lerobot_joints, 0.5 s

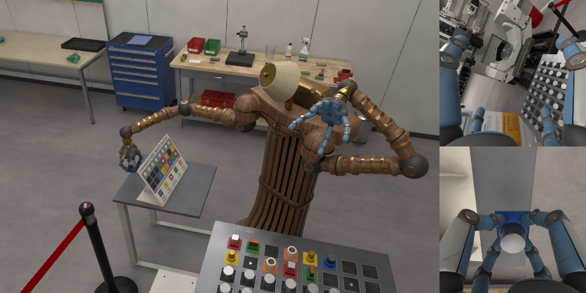R joints 80 84 -98 71 -93 80 -88, 594 -776 898, 0 0 -100, -18 -98 0, 48, tips 0 -34 178, 34 0 178, 0 33 178, -33 0 178. L joints 98 112 1 131 -76 100 -39, 336 335 1656, 95 16 -28, 10 -97 -22, 195, tips 0 110 179, 110 0 179, 0 -110 179, -110 0 179. Torso joints 330. Base. Camera 1315 804 2346, -56 -57 -61, -73 68 3
{"right_j1.pos": 80.3, "right_j2.pos": 83.9, "right_j3.pos": -98.1, "right_j4.pos": 71.0, "right_j5.pos": -93.4, "right_j6.pos": 80.2, "right_j7.pos": -88.2, "right_grip.pos": 24, "right_thumb_x.pos": 0.0, "right_thumb_y.pos": -34.0, "right_thumb_z.pos": 178.2, "right_index_x.pos": 34.5, "right_index_y.pos": 0.0, "right_index_z.pos": 177.8, "right_middle_x.pos": 0.0, "right_middle_y.pos": 33.3, "right_middle_z.pos": 177.5, "right_ring_x.pos": -32.8, "right_ring_y.pos": -0.2, "right_ring_z.pos": 177.6, "left_j1.pos": 97.6, "left_j2.pos": 111.6, "left_j3.pos": 1.2, "left_j4.pos": 131.2, "left_j5.pos": -75.6, "left_j6.pos": 100.1, "left_j7.pos": -39.0, "left_grip.pos": 100, "left_thumb_x.pos": 0.0, "left_thumb_y.pos": 109.8, "left_thumb_z.pos": 178.8, "left_index_x.pos": 109.8, "left_index_y.pos": 0.0, "left_index_z.pos": 178.8, "left_middle_x.pos": 0.0, "left_middle_y.pos": -109.8, "left_middle_z.pos": 178.8, "left_ring_x.pos": -109.8, "left_ring_y.pos": 0.0, "left_ring_z.pos": 178.8, "t1.pos": 329.7, "forward.pos": 0.0, "left.pos": 0.0, "turn_left.pos": 0.0}

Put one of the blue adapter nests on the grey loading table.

{"right_j1.pos": 82.2, "right_j2.pos": 79.3, "right_j3.pos": -101.7, "right_j4.pos": 68.5, "right_j5.pos": -96.1, "right_j6.pos": 75.3, "right_j7.pos": -91.3, "right_grip.pos": 17, "right_thumb_x.pos": 0.0, "right_thumb_y.pos": -14.0, "right_thumb_z.pos": 168.6, "right_index_x.pos": 5.5, "right_index_y.pos": -1.9, "right_index_z.pos": 162.0, "right_middle_x.pos": 1.9, "right_middle_y.pos": 7.3, "right_middle_z.pos": 163.7, "right_ring_x.pos": -8.8, "right_ring_y.pos": -2.2, "right_ring_z.pos": 165.5, "left_j1.pos": 97.6, "left_j2.pos": 111.5, "left_j3.pos": 1.1, "left_j4.pos": 131.2, "left_j5.pos": -75.6, "left_j6.pos": 100.1, "left_j7.pos": -39.1, "left_grip.pos": 100, "left_thumb_x.pos": 0.0, "left_thumb_y.pos": 109.8, "left_thumb_z.pos": 178.8, "left_index_x.pos": 109.9, "left_index_y.pos": 0.0, "left_index_z.pos": 178.8, "left_middle_x.pos": 0.0, "left_middle_y.pos": -109.9, "left_middle_z.pos": 178.8, "left_ring_x.pos": -109.9, "left_ring_y.pos": 0.0, "left_ring_z.pos": 178.8, "t1.pos": 329.6, "forward.pos": 0.0, "left.pos": 0.0, "turn_left.pos": 0.0}
